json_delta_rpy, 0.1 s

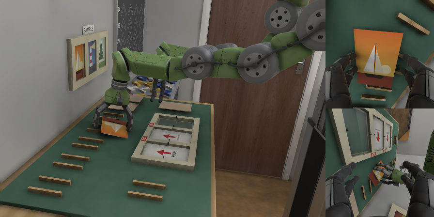R 532 -217 140, 0 86 -52, 0 52 86, 107, tips 18 -61 147, 18 61 147, -18 61 146, -18 -61 146. L 665 -42 36, 14 5 -99, 92 36 15, 106, tips 18 61 147, 18 -61 146, -18 -63 146, -18 61 147. Base. Camera 352 924 489, 12 -93 -35, -99 -15 7

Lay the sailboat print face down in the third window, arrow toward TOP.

{"left": {"position": {"x": 3.7, "y": 1.5, "z": 0.0}, "grip": 0.82}}
